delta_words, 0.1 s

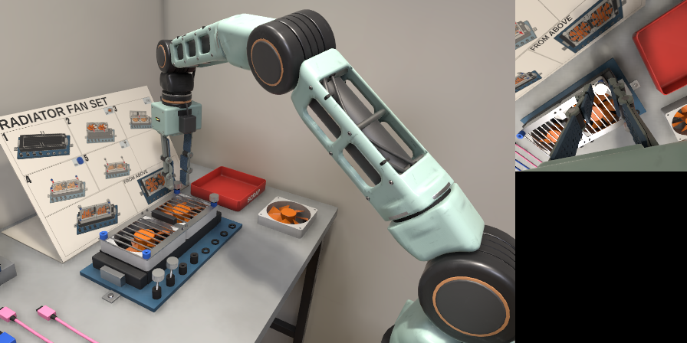R -156 399 794, 0 100 0, 71 0 70, 29. Base. Camera 505, 4 42 91, 100 -9 0

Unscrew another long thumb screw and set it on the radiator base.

R right 0 ccw 5 close 17
